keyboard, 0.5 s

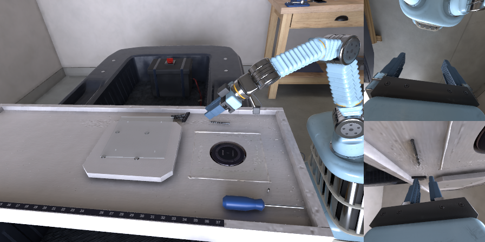R 68 464 684, -70 69 18, -17 8 -98, 25. L 799 337 517, 0 100 0, 99 0 -13, 94. Camera 1298, -4 59 81, 100 7 0

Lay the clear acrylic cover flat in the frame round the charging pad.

R> a61 r26 s31 i25 q20 j9 z29
